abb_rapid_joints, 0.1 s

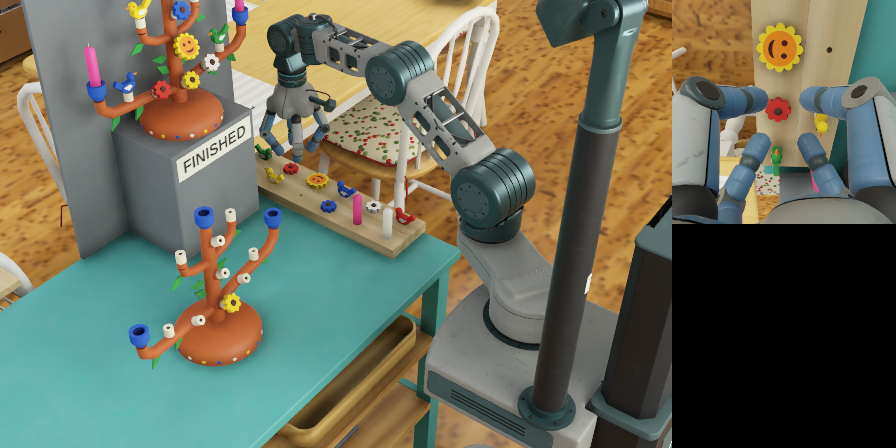R joints 32 -25 50 52 -2 78 -52, 707 -151 938, -1 1 -100, 69 72 0, 46, tips 0 -33 157, 33 0 158, 0 33 158, -32 0 157. Torso joints 574. Base. Camera -417 1143 2072, 49 -62 -62, -79 -61 -1
MoveAbsJ [32.4,-24.9,50.3,52.1,-2.4,78.0,-51.6], vmax, fine, tool0;
g_MoveTo 46.1;
Set_thumb [0.0,-32.5,157.0];
Set_index [32.6,0.0,157.7];
Set_middle [0.0,32.6,157.7];
Set_ring [-32.3,0.0,157.4];
Set_torso [574.5];
Set_base [0.0,0.0,0.0];

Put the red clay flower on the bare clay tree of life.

MoveAbsJ [29.0,-20.7,56.6,43.5,0.3,79.8,-57.6], vmax, fine, tool0;
g_MoveTo 46.2;
Set_thumb [0.0,-33.3,157.0];
Set_index [32.7,0.0,157.6];
Set_ring [-32.1,0.0,157.4];
